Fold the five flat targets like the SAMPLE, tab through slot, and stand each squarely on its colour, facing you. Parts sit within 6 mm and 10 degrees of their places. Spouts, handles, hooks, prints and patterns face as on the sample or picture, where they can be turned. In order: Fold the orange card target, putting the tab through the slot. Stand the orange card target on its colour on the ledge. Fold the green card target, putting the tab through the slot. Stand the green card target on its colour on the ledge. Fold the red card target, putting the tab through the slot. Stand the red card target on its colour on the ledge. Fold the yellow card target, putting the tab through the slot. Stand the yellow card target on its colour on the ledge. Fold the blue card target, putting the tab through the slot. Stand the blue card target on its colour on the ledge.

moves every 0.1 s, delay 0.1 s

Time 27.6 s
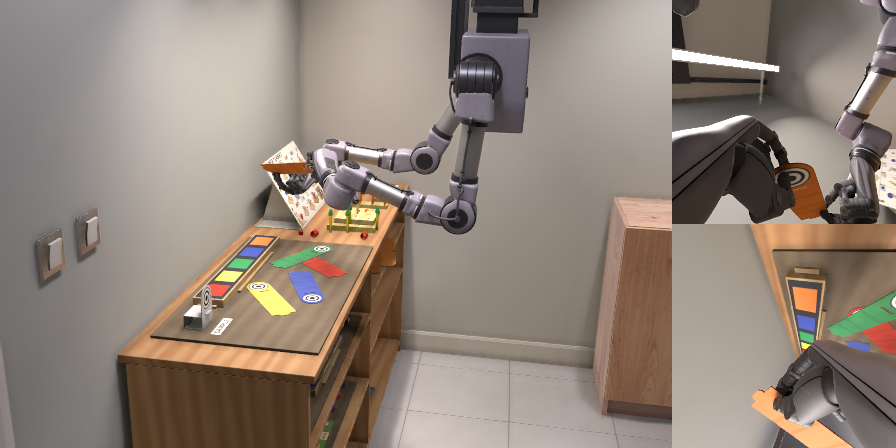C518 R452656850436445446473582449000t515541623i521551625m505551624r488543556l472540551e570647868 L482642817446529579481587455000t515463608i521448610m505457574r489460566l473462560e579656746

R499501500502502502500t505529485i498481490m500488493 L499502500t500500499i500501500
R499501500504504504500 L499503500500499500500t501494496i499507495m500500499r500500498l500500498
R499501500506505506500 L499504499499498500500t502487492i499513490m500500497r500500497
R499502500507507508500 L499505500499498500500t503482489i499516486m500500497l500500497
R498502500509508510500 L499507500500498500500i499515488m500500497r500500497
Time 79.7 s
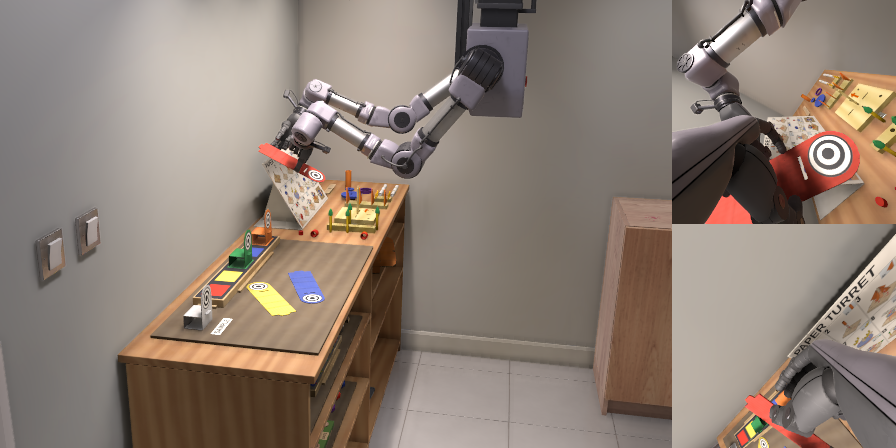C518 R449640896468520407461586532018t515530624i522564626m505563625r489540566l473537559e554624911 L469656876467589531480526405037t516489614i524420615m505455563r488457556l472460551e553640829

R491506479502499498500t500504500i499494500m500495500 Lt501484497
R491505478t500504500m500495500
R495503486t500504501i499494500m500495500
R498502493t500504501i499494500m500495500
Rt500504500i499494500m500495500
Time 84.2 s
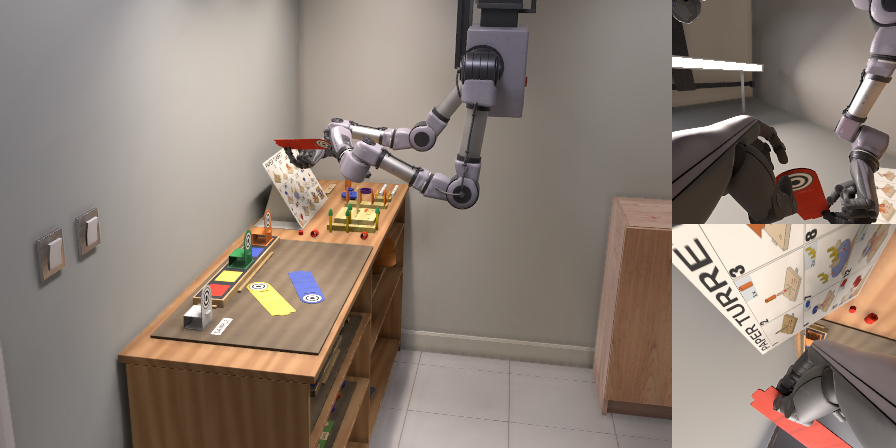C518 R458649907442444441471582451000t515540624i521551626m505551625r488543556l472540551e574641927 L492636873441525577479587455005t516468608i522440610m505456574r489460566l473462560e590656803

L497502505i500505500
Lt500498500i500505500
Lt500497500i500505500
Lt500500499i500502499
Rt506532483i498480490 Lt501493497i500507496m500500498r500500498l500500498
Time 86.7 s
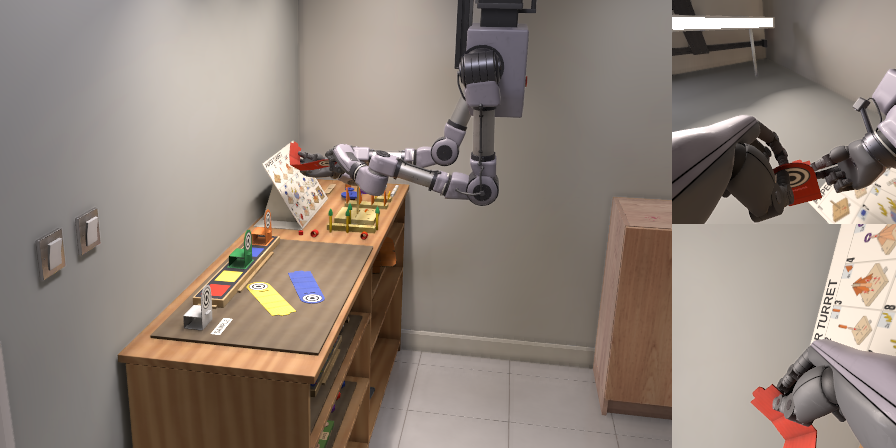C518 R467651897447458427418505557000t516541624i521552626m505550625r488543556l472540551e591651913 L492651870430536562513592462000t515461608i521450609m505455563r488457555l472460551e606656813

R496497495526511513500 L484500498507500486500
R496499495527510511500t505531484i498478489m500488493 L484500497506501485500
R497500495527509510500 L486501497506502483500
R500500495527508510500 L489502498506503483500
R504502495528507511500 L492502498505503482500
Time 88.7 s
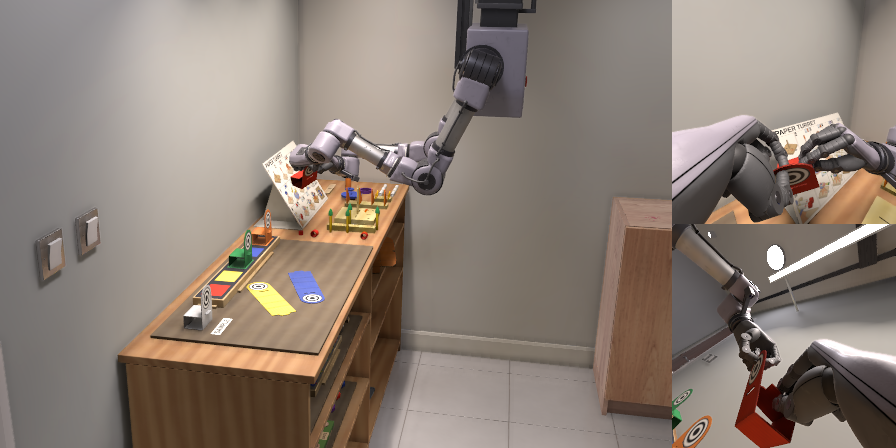C518 R475662887431531435488406468000t516540624i521552626m505549624r488543556l472540551e586649920 L477656870513574565581529450000t515461608i521450609m505455563r488457555l472460550e567650818

hold
hold
hold
L501500501
hold
hold
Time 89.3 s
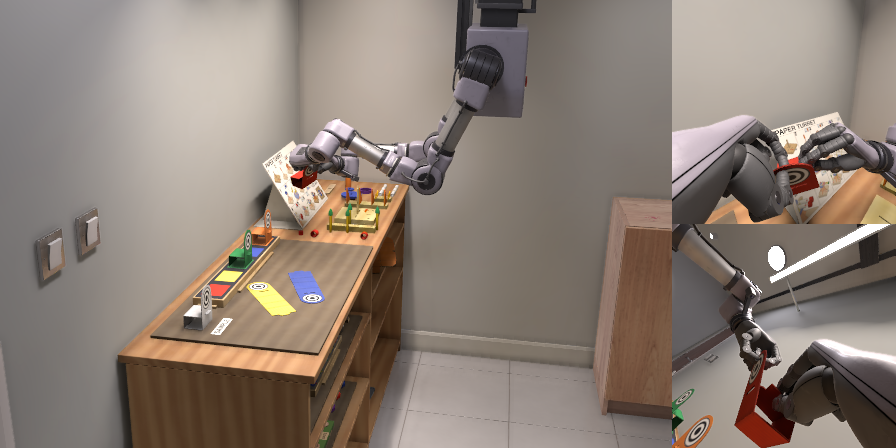C518 R475662887431531435488406468000t516540624i521552626m505549624r488543556l472540551e586649920 L477656871513575565581529450000t515461608i521450609m505455563r488457555l472460550e567650818

hold
R502501498504498504500 L499500501498501497500
R503502497507497507500t503532484i498477489m500491495 L498499502495502495500
R502502497507497507500 L497498502495503496500
R502502497506497505500 L498499502496502497500
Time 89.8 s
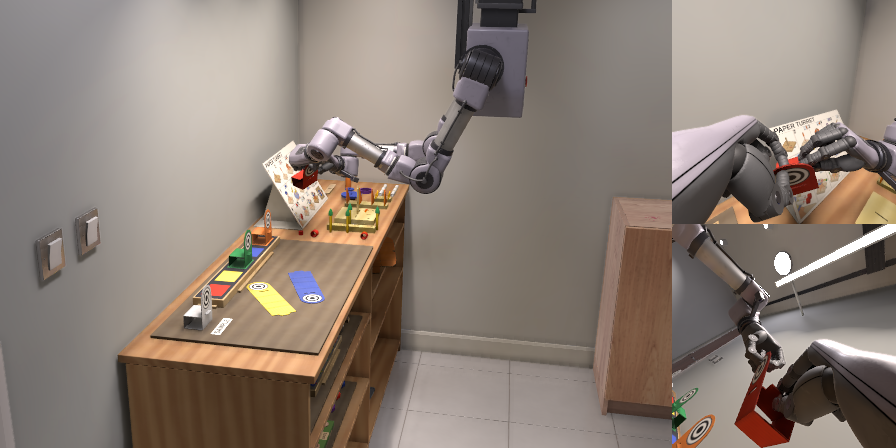C518 R476662887431531435494407463000t516540624i521552626m505549624r488543556l472540551e585649920 L477656871517576563582524448000t515461608i521450609m505455563r488457555l472460550e565649820

R502502498505498504500 L499500501496501497500
R502502499504498503500 L500499501497502497500
R501502500504498503500 L499499501498502498500t505481489
R501502499504498503500 L499500501498501498500
R503501497
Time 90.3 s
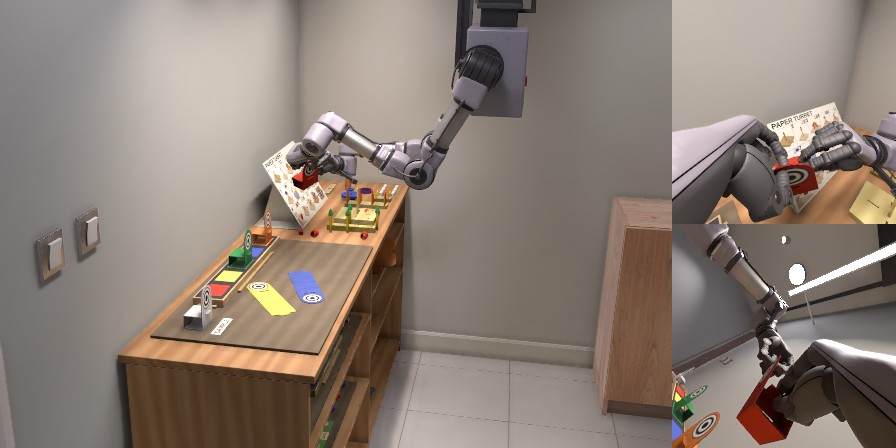C518 R477663886431531435503411455000t515540624i521552626m505549625r488543556l472540551e584648921 L476656871523579557581517444000t515461608i521450609m505455563r488457555l472460550e561646822

R506501494501500501500 L500499500499501500500
R507501491503499503500 L499500500497501498500
R506499492506497505500 L498499502496502496500
R503499495
R501499497502499501500
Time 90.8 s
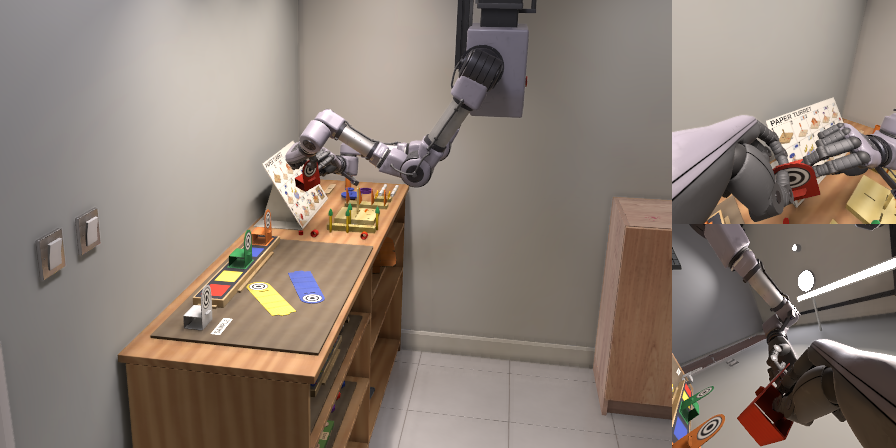C518 R480663883431531435509414449000t515540624i521552626m505548624r488543556l472540551e586649919 L476655871527580553581511442000t515461608i521450609m505455563r488457555l472460550e558645823

Rm500493496
hold
R500499498t502525489i499482492m500495498
Rt500509497i499494498m500498499
Rt500499500i500501500m500501500
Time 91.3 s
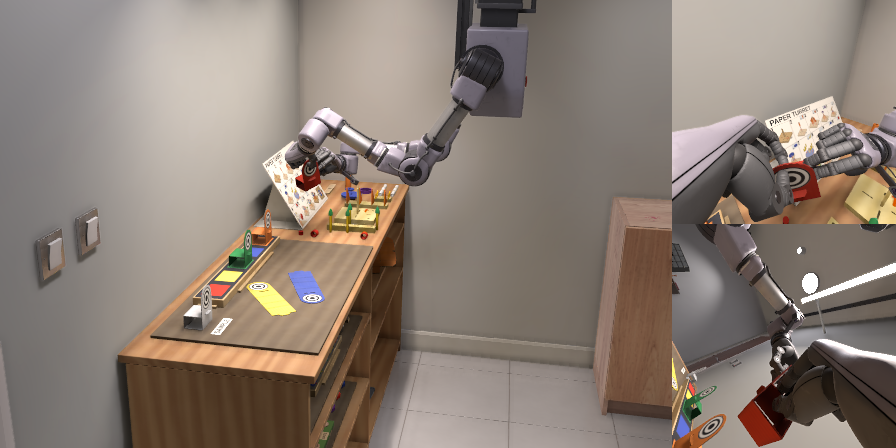C518 R480663883431532435510415448000t515539624i521552626m505548624r488543556l472540551e586649919 L476655871528580553580511441000t515461608i521450609m505455563r488457555l472460551e558644823

hold
Ri500501500m500501500
Rt500501499i500501500m500502500
Rt500499499i500503500m500503500
Rt500495499i501508499m500509500r500499503l500499502
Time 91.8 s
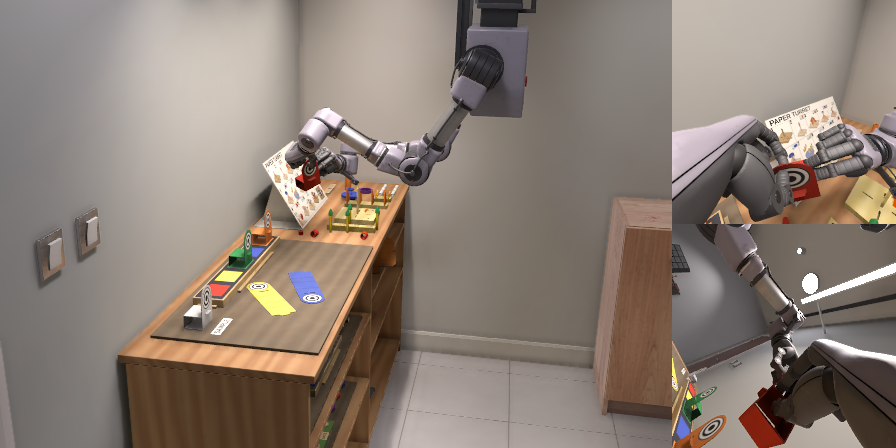C518 R480663883431532435510415448001t515536625i521554626m505549624r488543556l472540551e586649919 L476655872528580553580511441000t515461608i521450609m505455563r488457555l472460550e558644824

Rt500490500i501514499m500512501r500498506l501498505
Rt500492500i501515498r500497507l501498507
Rt500497500i501512499m500506501r500499506
Rt500501500r500500504l500500504
R501500500t500502500i501507500r500500503
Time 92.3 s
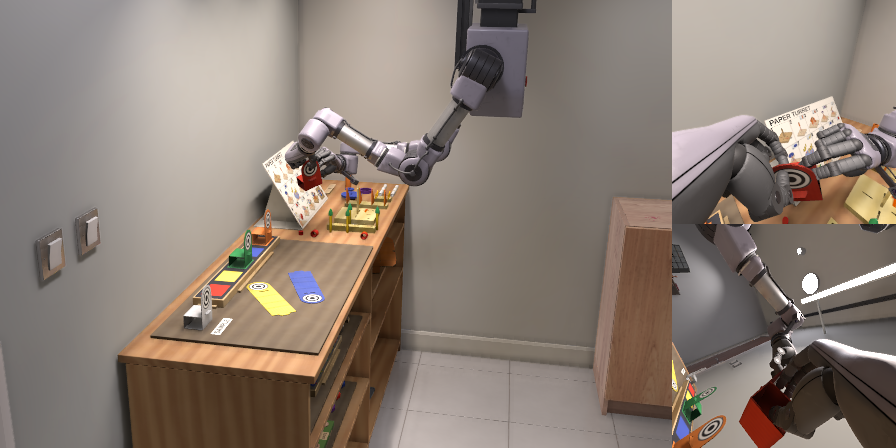C518 R480663883431532435510415448021t515528624i522566624m505562625r489540563l473538557e586649919 L476655872528580553580511441000t515461608i521450610m505455563r488457555l472460550e558644823

R504499502i500502501m500501500
R507497505i500501502l500500501
R510496509i500496502
R512495512t500504499i500502500m500498499
R511496510t501515496i500497499m500493498r500500498l500500498
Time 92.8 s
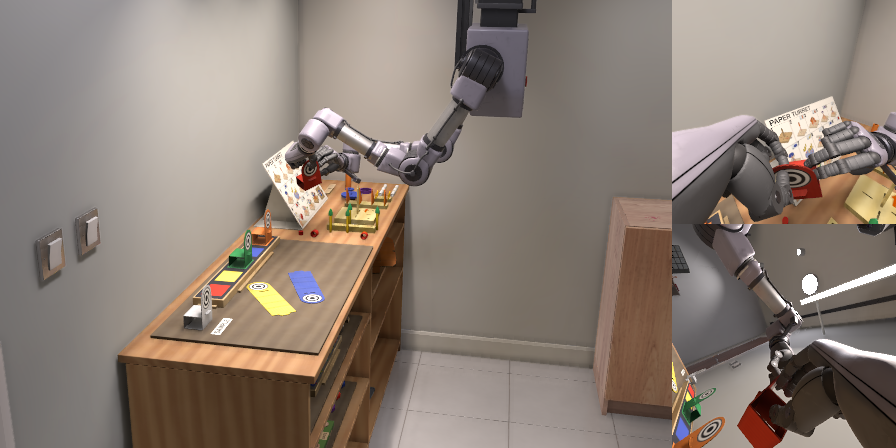C518 R483662885431532435510415448021t515530624i522568625m505563625r489540566l473538559e589650920 L476655872528580553580511441000t515461608i521450610m505455563r488457555l472460550e558644823

R507497507t502524491i499492497m500489495r500500497
R502498503t502522492i499490498m500490496l500500497 L500500499499500500500
R500499501t499488503i500503501m500506502r500500502l500500501
Rt498480507i500504502l500500502
Rt498481506i500502501
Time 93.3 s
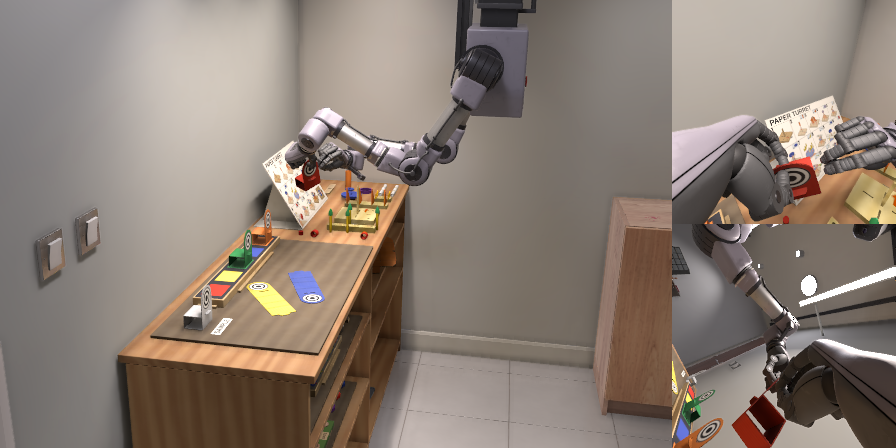C518 R486660888431532435510415448000t517549618i522562624m505555622r489540564l473538557e592651922 L476655872528581552580510441000t515461608i521450610m505455563r488457555l472460550e558644824

Ri500498500
Ri500498500 B500506500
B500517500
L499500498 B500529500
B500540500
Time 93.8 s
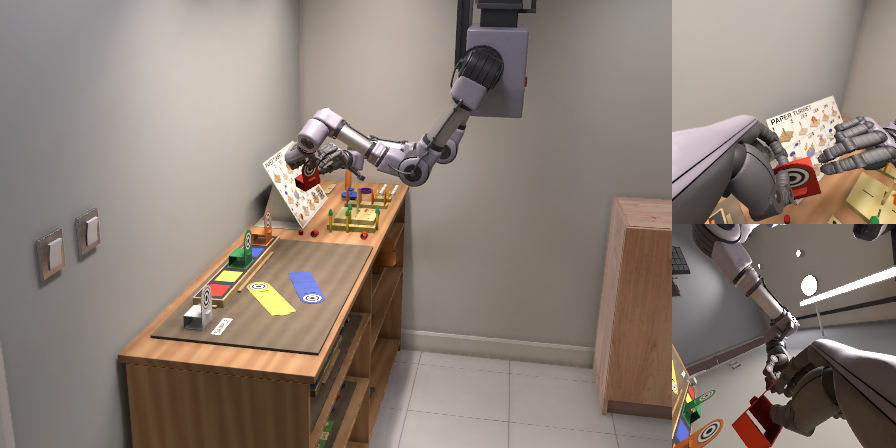C518 R485660886431532435510415448018t515530624i522564625m505563625r489540566l473538559e592651919 L475655869528581552580510441000t515461608i521450610m505455563r488457555l472460551e557644821

B500548500
B500555500
B501560500
R500500499 B501564500
B500565500
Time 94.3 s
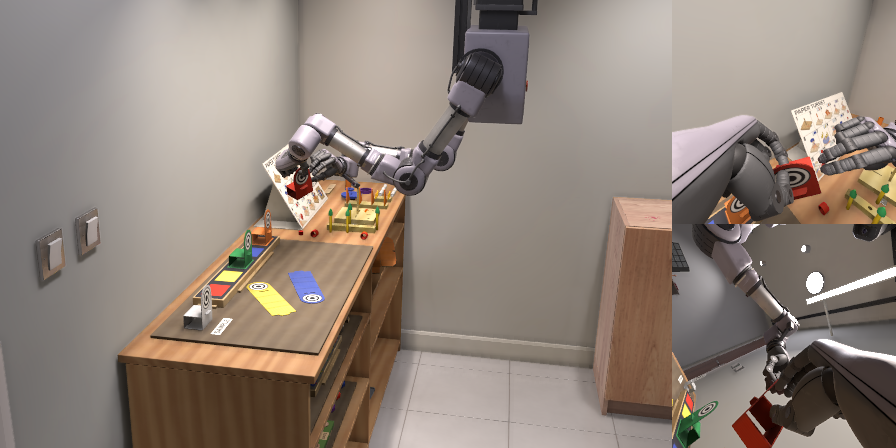C518 R480660859431532435510415448018t515530624i522564625m505563625r489540566l473538559e586651893 L469655842528581552580510441000t515461608i521450610m505455563r488457555l472460550e551644794

B500561500
B500558500
B500551501
Lt506482488i499518485 B500544501
B500534500
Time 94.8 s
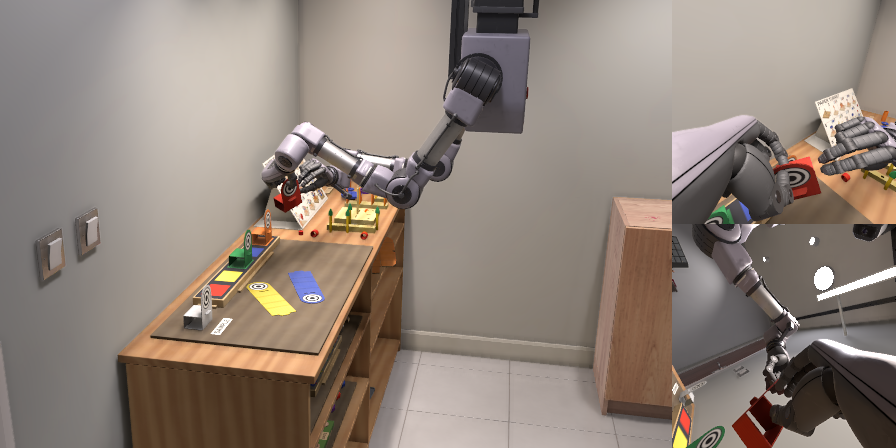C518 R472660825431532435510415448018t515530624i522564625m505563625r489540566l473538559e579651860 L462655809528581552580510441000t515461608i521450610m505455563r488457555l472460550e544644762

B500523500
B500511500
hold
hold
hold
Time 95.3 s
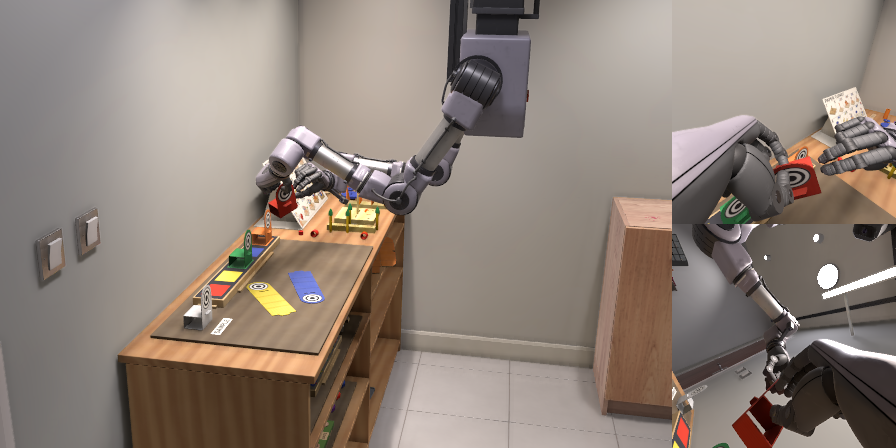C518 R470660815431532435510415448018t515530624i522564625m505563625r489540566l473538559e577651849 L460655798528581552580510441000t515461608i521450610m505455563r488457555l472460550e542644751

hold
hold
hold
R505497509498498492500 L498503492499498500500
R509494518496496482500 L496508483497495499500
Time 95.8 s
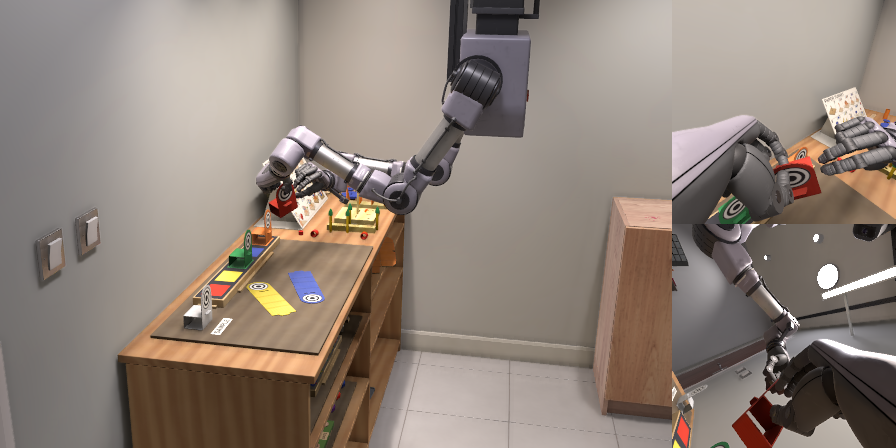C518 R470660815431532435510415448018t515530624i522564625m505563625r489540566l473538559e577651849 L460655799528581552580510441000t515461608i521450610m505455563r488457555l472460550e542644751

R508493521494495471500 L495512473495492498500
R503492519491496463500 L494514464494489498500
R497490517489498460500 L492516454493487498500
R495489517489500459500 L492518448491485498500
R491487518488503459500 L492516444490484499500
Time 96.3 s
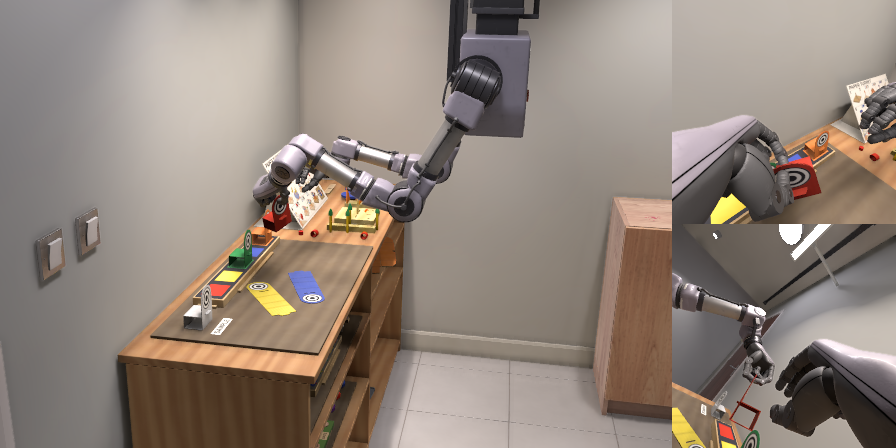C518 R474657825461553425465416459018t515530624i522564625m505563625r489540566l473538559e577651856 L457662782522584549589503455000t515461608i521450610m505455563r488457555l472460550e544647741

R490487518488506461500 L492513444491484500500
R488484518487508462500 L492512444491485501500
R485481519485511461500 L490511442490485502500
R483480521484514463500 L487509444490485502500
R481480522484516465500 L482509449491486503500
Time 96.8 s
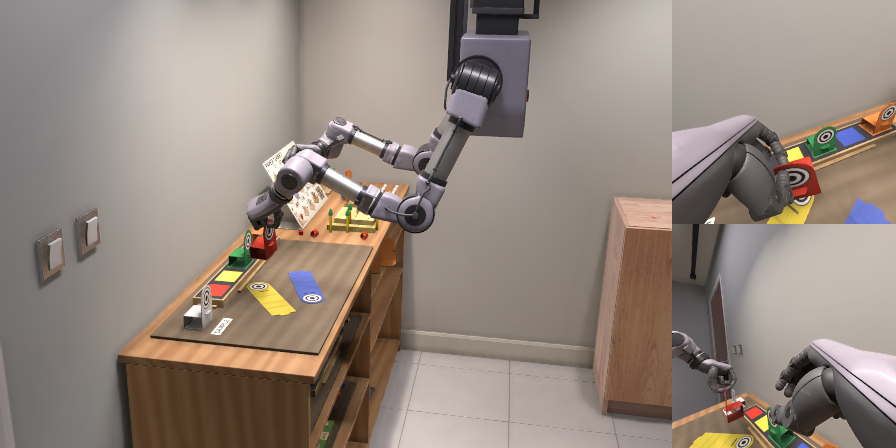C518 R469649835492550414411458483018t515530624i522564625m505563625r489540566l473538559e571647861 L451670750509592538599498484000t515461608i521450610m505455563r488457555l472460551e549649722

R480478523482518466500 L469514466493490503500
R479477523481520469500 L458520487496494502500
R478476526480522471500 L456520502
R479476527480523473500 L461518510499500500500
R481478526480522476500 L469514511
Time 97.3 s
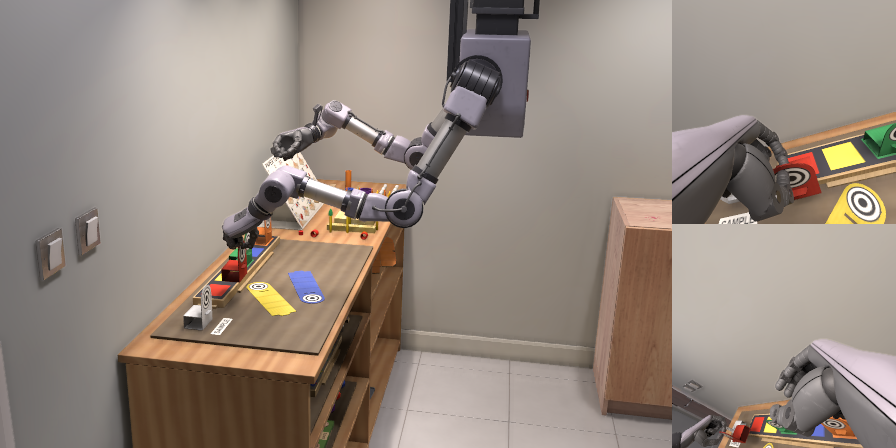C518 R457636847484525404404519521018t515530624i522564625m505563625r489540566l473538559e565643864 L434678734500596529600500500000t515461608i521450610m505455563r488457555l472460550e539644721

R484481522482519481500 L477509510
R489485517486515486500 L486506507
R492489513490511491500 L493503504
R495493509494508494500 L497501502
R497497504497504497500
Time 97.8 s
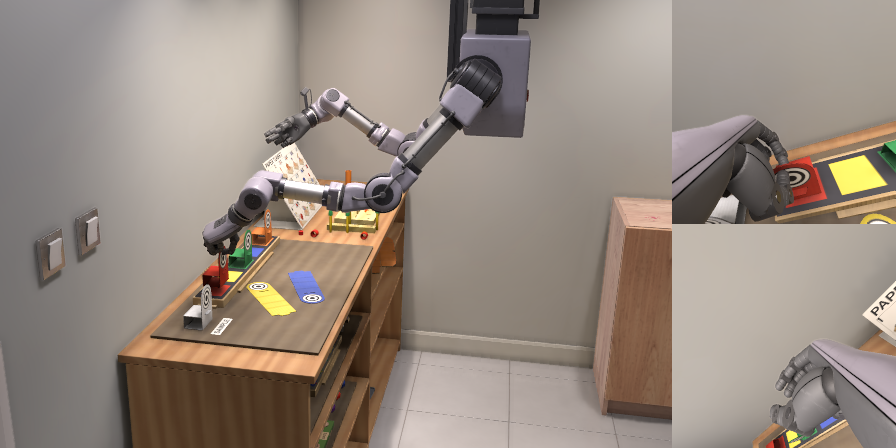C518 R448626859458506409426556538018t515530624i522564625m505563625r489540566l473538559e560640865 L423683738501596529600500499000t515461608i521450610m505455563r488457555l472460550e528637727

R499499501 L500500501
R500500500499501500500
hold
R500500499500500500500
hold
